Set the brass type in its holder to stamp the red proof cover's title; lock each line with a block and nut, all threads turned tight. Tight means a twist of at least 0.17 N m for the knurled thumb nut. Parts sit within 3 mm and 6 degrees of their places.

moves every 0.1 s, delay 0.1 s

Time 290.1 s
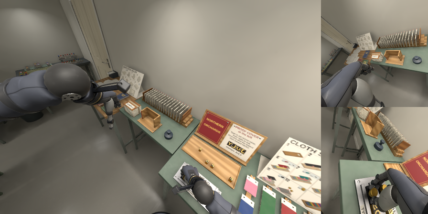C540 R536680301499600500497500600013t504533622i525558625m507564626r490540559l479540553e597627220 L455577326500600500509500400096t515512623i521394624m504394625r487393622l472396602e382547281

Rt521522492m498484493
Rt521521493m498486494l500501499
R500500500500500500500t520520493m499487494r499501499
Rm501493497
Rr500501499
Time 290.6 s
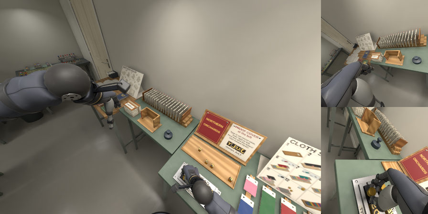C540 R536680301500600500499500600013t509532623i525562626m505559624r490541557l478542551e593628219 L455577326500600500509500400096t515512623i521394624m504394625r487393622l472396602e381548281

Rr500502499
hold
R497500499t509510498i498492498m500496499r499500500
R497499499t500501500i500499500m499500500r500499500
R498499499t500499500i500501500m500501500
Rt501498500i500503500m500503500
R498500499t501496500i500504500m500504500
Rt503494500i499506499m500507500r500499502l500499501
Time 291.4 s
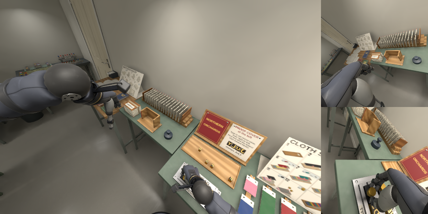C540 R536680301500600500500500600019t509530623i526565626m506563625r490542556l478542551e594628219 L455577326500600500509500400096t515512623i521394624m504394625r487393622l472396602e381548281

Rt504495500m500507500r500497503l500499503
Rt504497501i499502500m500504500r500499506l500499503
Rt503499501i499500500l501498504
Rr500500503l501499505
Rr500500502
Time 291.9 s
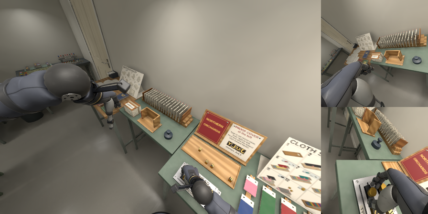C540 R536680301499600500499500600031t514524624i524569625m506570625r490540562l478539556e594628219 L455577326500600500509500400096t515512623i521394624m504394625r487393622l472396602e381548281

Rt501500500r500500502l500500502
Rr500500502l500500502
R500499500r500500502
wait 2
R500499500
R500498500
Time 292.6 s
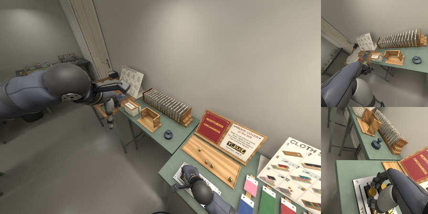C540 R536679301499600500499500600030t515524624i524569625m506570625r490540566l478539560e594628219 L455577326500600500509500400096t515512623i521394624m504394625r487393622l472396602e381548281

R500495500t500499500i500501500m500501500
R500490500500499499500
R500482500500496499500t500496500i500504500m500504500
R500474500500492500500
R501468500500486500500t500494500i500506500m500505500
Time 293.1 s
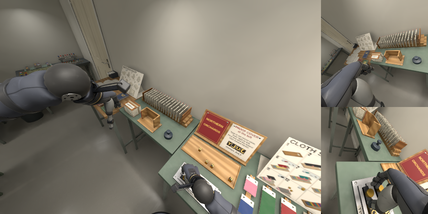C540 R536675301500600500497500600034t515523624i524571625m506571625r490540566l478539560e595628220 L455577326500600500509500400096t515512623i521394624m504394625r487393622l472396602e381548281

R501465500500478500500
R500466500500471500500t501495500i500505500m500505500
R500469500500468500500
R500474500499470500500t500496500i500503500m500504500
R500480500499474501500i500502500
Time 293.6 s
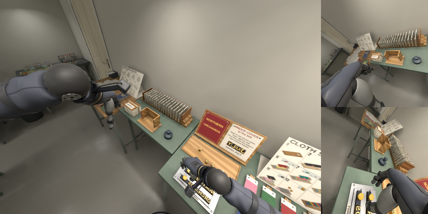C540 R536657301501600501454500589048t515516624i524578625m506579625r490540566l478539560e613617234 L455577326500600500509500400096t515512623i521394624m504394625r487393622l472396602e381548281

R500487500499481501500t500498500i500502500
R500492500500489501500
R499496500500494500500
R500499500500498500500
hold
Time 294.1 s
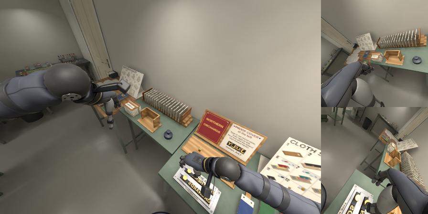C540 R536650301500600500429500570053t515513624i524581625m506581625r490540566l478539560e623606244 L455577326500600500509500400096t515512623i521394624m504394625r487393622l472396602e381548281

hold
hold
hold
hold
hold
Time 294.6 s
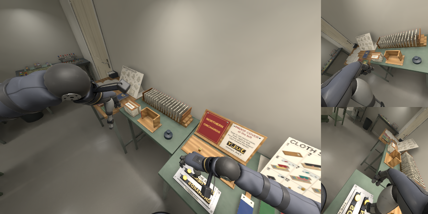C540 R536650301500600500429500570053t515513624i524581625m506581625r490540566l478539560e623606244 L455577326500600500509500400096t515512623i521394624m504394625r487393622l472396602e381548281

hold
hold
hold
hold
hold
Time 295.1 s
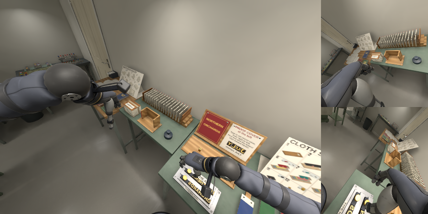C540 R536650301500600500429500570053t515513624i524581625m506581625r490540566l478539560e623606244 L455577326500600500509500400096t515512623i521394624m504394625r487393622l472396602e381548281

done
